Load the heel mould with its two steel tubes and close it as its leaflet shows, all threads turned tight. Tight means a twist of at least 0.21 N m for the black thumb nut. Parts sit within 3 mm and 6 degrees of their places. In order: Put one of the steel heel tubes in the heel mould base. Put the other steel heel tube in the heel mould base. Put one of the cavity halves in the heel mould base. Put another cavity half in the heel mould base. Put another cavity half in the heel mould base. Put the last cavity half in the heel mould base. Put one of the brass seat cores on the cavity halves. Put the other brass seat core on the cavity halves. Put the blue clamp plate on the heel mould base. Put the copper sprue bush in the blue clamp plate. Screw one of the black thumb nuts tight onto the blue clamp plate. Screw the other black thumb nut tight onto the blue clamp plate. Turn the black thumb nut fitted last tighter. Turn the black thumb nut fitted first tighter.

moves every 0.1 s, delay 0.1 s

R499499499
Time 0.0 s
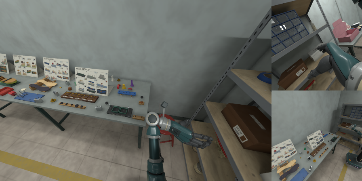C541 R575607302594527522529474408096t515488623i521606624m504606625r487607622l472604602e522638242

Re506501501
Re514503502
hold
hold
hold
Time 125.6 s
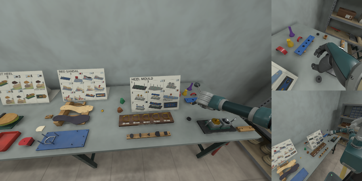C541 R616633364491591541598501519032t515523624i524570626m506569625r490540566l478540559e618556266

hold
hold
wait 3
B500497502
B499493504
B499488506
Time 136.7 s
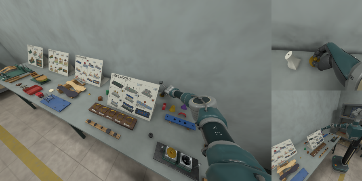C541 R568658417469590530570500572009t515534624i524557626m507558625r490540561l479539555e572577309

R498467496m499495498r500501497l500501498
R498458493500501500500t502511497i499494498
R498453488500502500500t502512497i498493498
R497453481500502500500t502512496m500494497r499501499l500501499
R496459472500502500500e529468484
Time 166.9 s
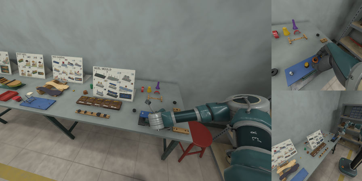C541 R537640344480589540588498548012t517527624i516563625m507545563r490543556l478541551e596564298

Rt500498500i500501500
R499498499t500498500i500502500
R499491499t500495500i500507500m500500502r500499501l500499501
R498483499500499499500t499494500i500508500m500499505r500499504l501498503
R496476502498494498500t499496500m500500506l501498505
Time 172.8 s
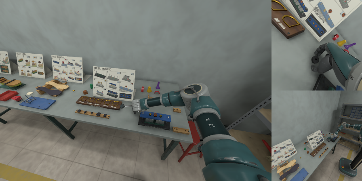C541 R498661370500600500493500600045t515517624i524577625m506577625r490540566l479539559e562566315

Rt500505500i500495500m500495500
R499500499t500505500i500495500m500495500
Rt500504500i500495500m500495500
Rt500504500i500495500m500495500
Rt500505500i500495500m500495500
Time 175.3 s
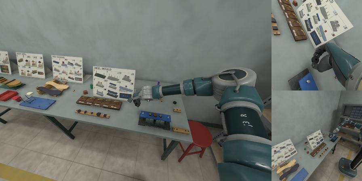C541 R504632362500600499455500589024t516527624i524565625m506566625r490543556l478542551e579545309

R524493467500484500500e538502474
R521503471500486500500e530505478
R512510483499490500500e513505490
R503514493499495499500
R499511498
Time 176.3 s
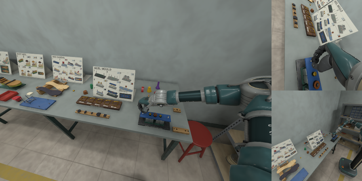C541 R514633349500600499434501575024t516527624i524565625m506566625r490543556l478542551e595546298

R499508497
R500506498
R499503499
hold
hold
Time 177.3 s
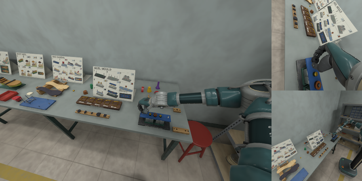C541 R514634348498600500434499575024t515527624i524565625m506566625r490543556l478542551e596548297

R499499499
hold
R498502499500500499500
R498505500500500498500
R499506500
R499505499
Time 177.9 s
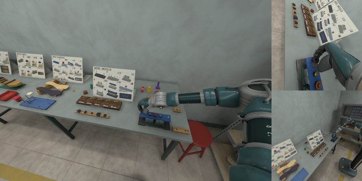C541 R513636349500600500434500575024t515527624i524565625m506566625r490543556l478542551e595548298

hold
hold
R499500498
hold
R499501498
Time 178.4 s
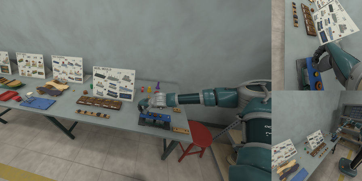C541 R514637349500600500434500575024t515527624i524565625m506566625r490543556l478542551e595549298

R499504499500500499500
R499507499499500499500
R499506499499500499500
hold
hold
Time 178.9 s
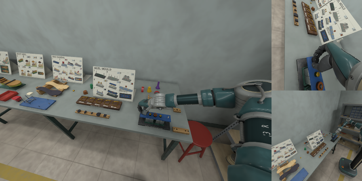C541 R514639349501600499434501575024t515527624i524565625m506566625r490543556l478542551e594550299

R499501498500508500500
R499501498500518500500
R499501498500533500500e495518505
R499501498500546500500
R499501498500554500500
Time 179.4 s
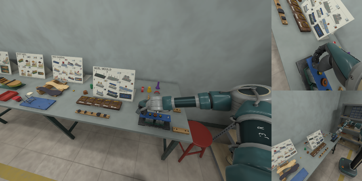C541 R513639349501600499456501590023t514528624i524565625m506567625r490543556l478542551e594555300

R499501499500557500500e463516524
R499501499501558499500
R499501498501558499500
R499501498500558500500
R499501498500558500500e458514515
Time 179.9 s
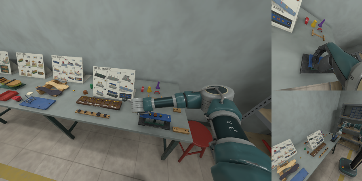C541 R514639349501600500561500579023t514527624i524565625m506566625r490543556l478542551e577563310

R499502498500558500500t503516496e456497515
R499502498499557499500e456483514
R500501498499557499500e460477511
R500501498500558500500e468483507
R500501498501558500500e476491504
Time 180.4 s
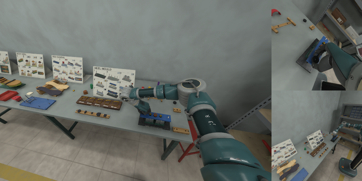C541 R514639349501600499600498498023t516527624i524565625m506566625r490543556l478542551e556560317

R500501498501558500500
R499501499500558501500e497511500
R500501499500558501500
R500501498501557501500
R500502498501557500500
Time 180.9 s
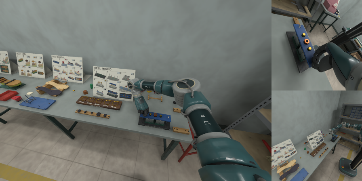C541 R514638349501600499548499412024t516527625i524565625m506565625r490543556l478542551e551561318

R500502499501558501500
R500501499501558501500
R500501499501558501500
R500501499501558501500
R500501499501558501500
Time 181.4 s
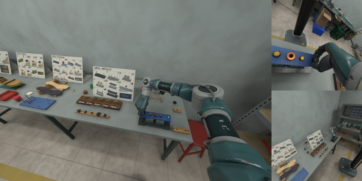C541 R514639349502600500440501420023t515527625i524565625m506566625r490543556l478542551e570564313

R500501499501555501500
R500500499500537501500
R500500499500516501500
hold
hold
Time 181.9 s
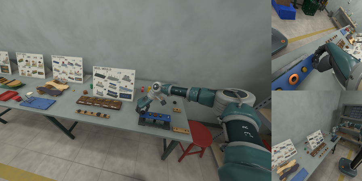C541 R513639349501600499404501472023t515527625i524565625m506566625r490543556l478542551e587563304

R500501499501498500500t503514496i498494498m500494498
R500501499501497500500t501505499i499498499m500498499
R500501499500496500500t500499500i500501500m500501500
R500501499500494499500m500501500
R500501499500489499500t500498500i500501500m500501500
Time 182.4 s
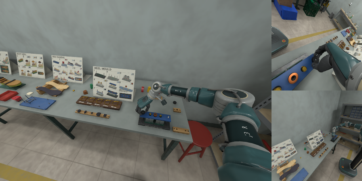C541 R513639349501600499405500468026t515526625i524566625m506568625r490543556l478542551e587563304

R500501499500481499500t500497500i500502500m500502500
R499500499499466499500t500495500i500504500m500504500
R498499499499452500500
R497499499499445500500t500498500
R498500499500444499500m500500499r500499502l500500503
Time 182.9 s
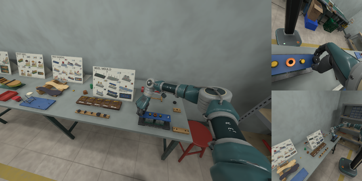C541 R514639349501600499439500421035t515521625i524571625m506572625r490543556l478542551e575565310

R499499499500444499500t500501500m500499500r500498506l500499504
R499498499499443499500r500498505l501498506
R499498499499443499500r500497504l500499503
R499499499500444499500r500498503l500500502
R499499499500444499500r500499503l500500502e481486504
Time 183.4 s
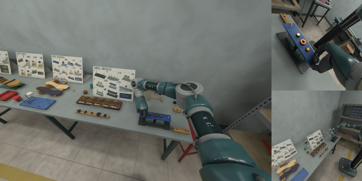C541 R514639349500600499536499407034t515522625i524571625m506571625r490540562l478540557e555564317

R499499499500443499500
R499499499500443499500r500500502
R499499499500444499500r500501502
R499498499500444499500l501499501
R498499499500444499500
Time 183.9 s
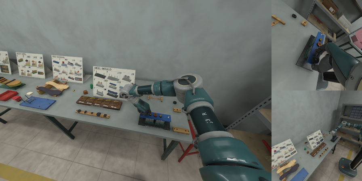C541 R514639349501600499599499484034t515522625i524571625m506571625r490540565l478540558e552556318

R498499499500445499500
R499499499499445500500
R499499498499444500500
R499499498500444500500e538490488
R499499498500445500500
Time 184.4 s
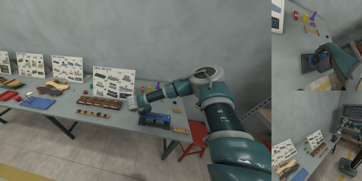C541 R514639349501600499565500576034t515522625i524571625m506571625r490540566l479539559e562546315

R500500499500445500500e549503480
R499499499500444500500e556513474
R500500499500444500500
R501500499500446500500
R499499500499449501500
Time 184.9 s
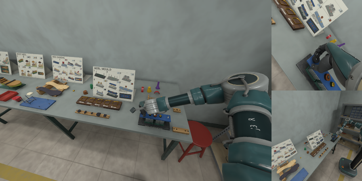C541 R513640348502600499478502598034t515522625i524571625m506571625r490540566l479539559e586547305

R499498501499467501500
R499497502501487501500
hold
hold
hold
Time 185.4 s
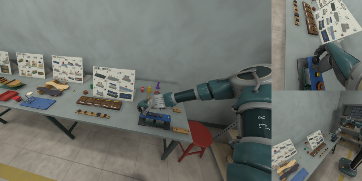C541 R514639349502600500434501575034t515522625i524571625m506571625r490540566l479539559e588539302

hold
R499500500
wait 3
R499500499500502500500t500506500i500495500m500495500
R499500500500503500500e504509499
R499500500500503500500i500495500m500495500e506511498
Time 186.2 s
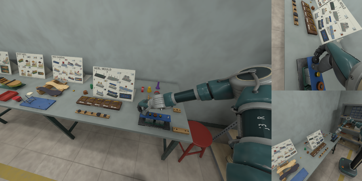C541 R513640349502600500435501576030t515524625i524569625m506569626r490540566l479539559e588540303

R500500499500505500500t500500499i500495500m500495500e507512497
R499500499500511500500i500495500m500494500e510520496
R499500499500520500500t500506499i499498499m500498499
R500501499500535500500t501514498i499497499m500496498r500500498l500500498
R500501499501548500500t502520496i498495498m499493497r500500497
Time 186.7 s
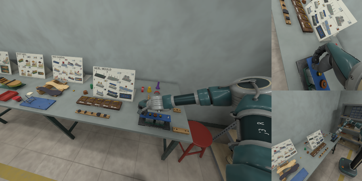C541 R513640349501600499449502586026t515524624i524564626m507565626r490540566l479539559e591548301

R499500499501555500500t502519495i499493498m499491496l501500497
R499500500501557500500t502518495i498491497m499490496r500500497e462516523
R499500500501557500500r500500497l501501497
R499500500501556499500e455509521
R499500500500556499500t502518495i499492498r500500497l500500498
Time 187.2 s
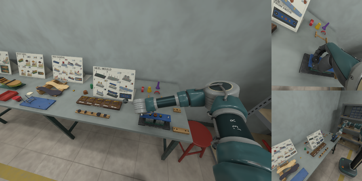C541 R514640349500600499551501586023t515527624i523564625m506565625r490540561l479540555e578558310

R500500499500557499500l500500498e461511513
R500501499500557500500r500501497l500500498e462500511
R500501499500556499500e461489510
R500500499500556499500e466488507
R500500499501556500500r499501499l500501499e473495505
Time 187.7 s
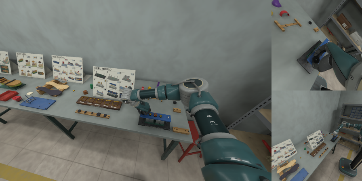C541 R514639349501600499600499501023t515527624i524564625m506565625r491541558l479540552e557560317

R499500499501556500500
R499500499501556500500
R500501499500556501500r500501499l500501499e499515500
R500501499501556501500
R499501499501556500500
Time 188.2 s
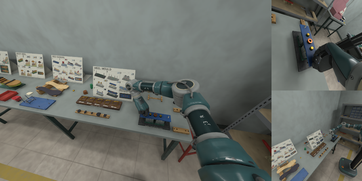C541 R514639349501600499552499415023t514527624i524564625m506566625r490542557l478541551e551562318

R499501499501556500500
R499501499501556501500
R499500499501556501500
R500500500502556501500
R500500500502556501500
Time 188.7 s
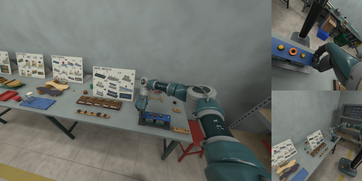C541 R514639349502600499454500411023t515527624i524564625m506566625r490542556l478542551e565566314

R500500500502557501500
R499500500502553501500
R499499500502533501500
R499499500501513501500
R499500501
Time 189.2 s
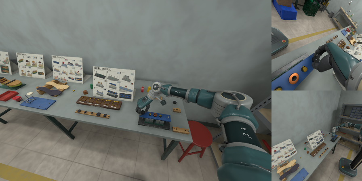C541 R513639349501600498404501472023t515527624i524564625m506566625r490542556l478542551e587565304

Rt501516496r500501499
Rt501513497i499494498m500493497
R499499500502498500500t500504499i500498499m500497499r500501500
R499499500501496500500t500499500i500501500m500501500r500499501
R499499500501495499500t500499500i500501500m500501500
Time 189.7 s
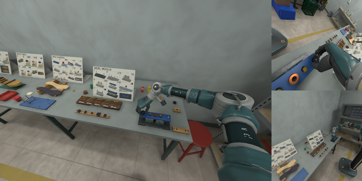C541 R513639349501600499404500471024t516526625i524565625m506566625r490543556l478542551e588565304

R499499500501494499500t499498500i500501500m500502500
R499499500501489500500t499498500i500502500m500502500
R499500499500481500500t499496500i499505500m500504500r500500501l500499501
R499500499499466499500t500497500i499505500r500499504
R499500499499452499500i499503500l501498505
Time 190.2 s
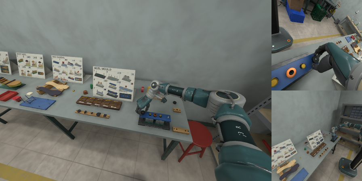C541 R513639349501600499411501455031t515524625i524569626m506569626r490542557l478541551e584566306

R498500499499445500500r500499507l501499504
R499500498499443499500t500501500i500499500l501498504
R499499498500443499500r500500504l500499504
R499498498500444499500r500500502l500500504
R500499498500444499500
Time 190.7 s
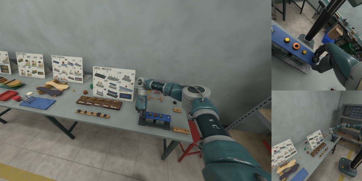C541 R514639349500600500496500400034t515522625i523571626m506571626r490540565l479538558e561567315

R499499499500443498500e472487506
R499499499500443498500e476478506
R499499499500443499500
R499499499499444499500
R500499499499444499500
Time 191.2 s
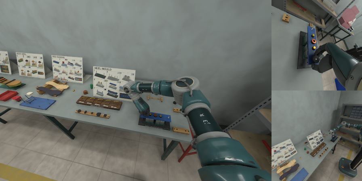C541 R514639349501600499584499445034t515523625i523571626m506572626r490540566l479539560e550559318

R499499499500444499500
R499499499500444499500
R498499499500444499500
R498499499499444500500
R499499498499445500500
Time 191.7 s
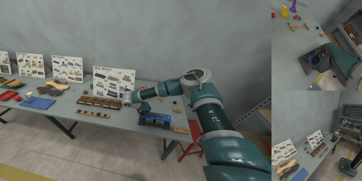C541 R514639349501600499590499544034t515523625i523571626m506572626r490540566l479539560e556549317

R499499498500445500500e539491488
R499500498500444500500e547500484
R499500498500444500500e553506479
R500499499500445500500e553513475
R500499499500445500500e549513473
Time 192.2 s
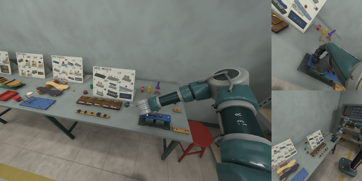C541 R513639349502600499509501600034t515523625i523571626m506572626r490540566l479539560e576545310

R500499500499445500500
R500500500499449501500
R499498501500467502500
hold
R500499500500498501500
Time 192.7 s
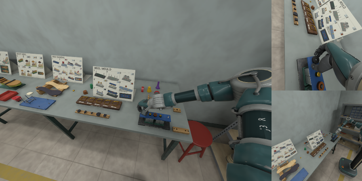C541 R513639349502600499434502575034t515523625i523571626m506572626r490540566l479539560e589542302

hold
hold
R499500500500502500500t500503500i500497500m500497500
R499500500500504500500t500506500i500495500m500494500
R499500500500504500500i500495500e504511499
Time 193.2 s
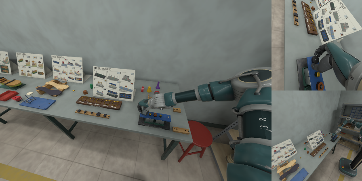C541 R513639349501600499435501576031t515524625i523570626m506570626r490540566l479539560e589541302

R499500499500505500500t499500500i500494500m500494500e506514498
R499500499500511500500i500494500m500494500e509523496
R499500499501520499500t500503499i500499499m500499499
R500501499500535499500t502511498i500498499m500498498l500500499
R499500499501548500500t503517496i499495498m500495497r500500497l500500497
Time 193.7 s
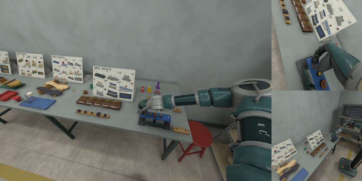C541 R514639349502600499455502589025t514524625i524565626m506565626r490540566l479539560e592550300

R497499499501555501500t504520495i499491498m500492497l501500497
R497499500501556500500r500500497e462509524
R497500500501556500500r500500497l501501498
R497500500501556499500l500500498
R498499501501557500500r500500497l500500498
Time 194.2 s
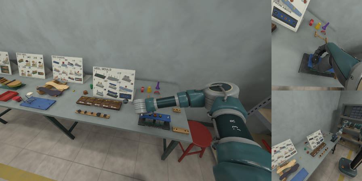C541 R514640349501600499550500586022t513526624i524564625m506564625r490540562l479540556e578559310

R498500501500557500500t506519495r500500497l500500498e461513513
R498500501500556499500e458498513
R498500501500556499500t507519495r500501498l500501498e458484512
R498500501501557500500e462479509
R499500501501557500500e472490505
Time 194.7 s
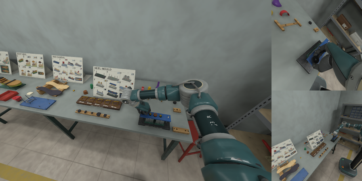C541 R514639349501600499600499502022t513527624i524565626m506564625r491541558l479540553e558561317

R500500501501557500500i498491497r499501499l500501498e480499503
R500500502501557500500
R500500502501557500500
R501500501501557501500t507518495i498490497r500501499
R501500501502557501500
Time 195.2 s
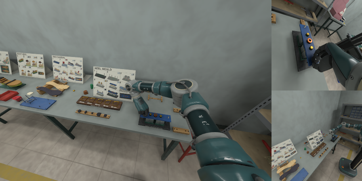C541 R514640349502600499553498415022t514527624i524566626m506564625r490542557l478542551e550562318

R501500501502557500500
R502500500501557500500
R502500500501557501500
R502500500501557501500
R502500500501557501500
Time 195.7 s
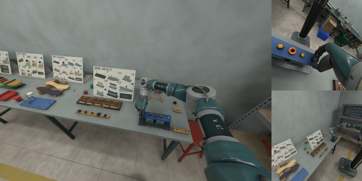C541 R514640349502600499455500411023t516527624i523566626m506564625r490542556l478542551e566566314

R501500500502557501500
R501499499502554501500
R501499499501535501500
hold
Rt504517495i499488496r500501499
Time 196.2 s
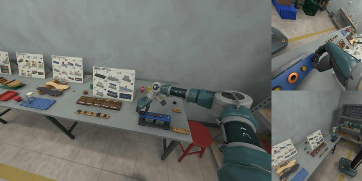C541 R513640349501600499404501472023t516528624i524566626m506564625r490542556l478542551e587565304

hold
Rt502513497i499491498m500495498
R500499498500499500500t501504499i499497499m500498499r500499500
R500499497500497500500t500499500i499501500m500501500
R500499497500496500500t500499500i500501500m500501500
R500499498500494499500t501498500i500502500m500502500
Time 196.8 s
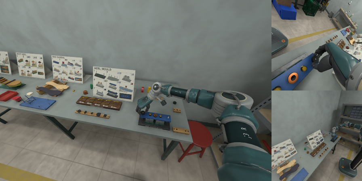C541 R514640349501600499405501469025t515526625i523568626m506566625r490542556l478542551e587565303

R499500499500489499500t501498500i500502500m500502500
R499500499500481500500t501495500i500504500m500504500r500500502l500499501
R499500499500466500500t499497500m501505500r500499504l500499503
R499500499500452500500i500501500r500498507l501498506
R498500500500445499500r500499506
